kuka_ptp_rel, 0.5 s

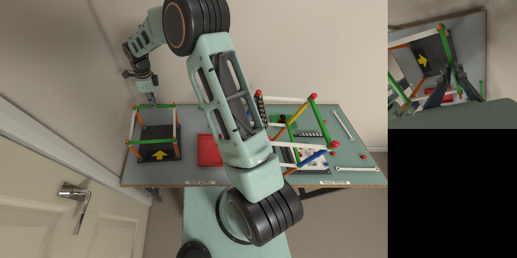R joints -25 48 15 80 -14 54 -51, 513 335 218, 0 0 -100, 100 7 0, 11. Torso joints 445. Base. Head 0 57. Camera -10 135 807, 54 0 -84, 0 -100 0

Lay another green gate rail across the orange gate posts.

PTP_REL {A1 -0.11, A2 -0.02, A3 -0.06, A4 0.20, A5 -0.07, A6 -0.17, A7 0.16}
GRIP(36.9)
